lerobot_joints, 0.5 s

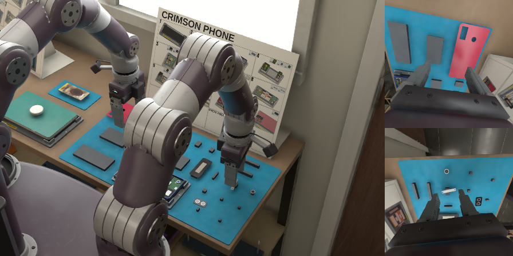R joints 0 34 26 89 0 30 -98, 472 -187 48, 0 0 -100, -99 -14 0, 47. L joints -4 37 24 82 1 38 -89, 502 158 69, -1 -1 -100, 100 -2 -1, 84. Torso joints 712. Base. Camera -397 -586 1066, 63 38 -67, 52 -85 1
{"right_j1.pos": -0.2, "right_j2.pos": 34.3, "right_j3.pos": 26.4, "right_j4.pos": 89.4, "right_j5.pos": 0.1, "right_j6.pos": 29.7, "right_j7.pos": -97.9, "right_grip.pos": 50, "left_j1.pos": -3.7, "left_j2.pos": 36.6, "left_j3.pos": 24.0, "left_j4.pos": 82.0, "left_j5.pos": 1.2, "left_j6.pos": 37.6, "left_j7.pos": -88.6, "left_grip.pos": 89, "t1.pos": 711.8, "forward.pos": 0.0, "left.pos": 0.0, "turn_left.pos": 0.0}

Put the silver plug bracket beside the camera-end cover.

{"right_j1.pos": -0.3, "right_j2.pos": 34.7, "right_j3.pos": 26.5, "right_j4.pos": 89.1, "right_j5.pos": 0.1, "right_j6.pos": 29.5, "right_j7.pos": -100.0, "right_grip.pos": 50, "left_j1.pos": -1.5, "left_j2.pos": 40.3, "left_j3.pos": 22.0, "left_j4.pos": 77.3, "left_j5.pos": 0.6, "left_j6.pos": 40.2, "left_j7.pos": -90.2, "left_grip.pos": 89, "t1.pos": 711.9, "forward.pos": 0.0, "left.pos": 0.0, "turn_left.pos": 0.0}
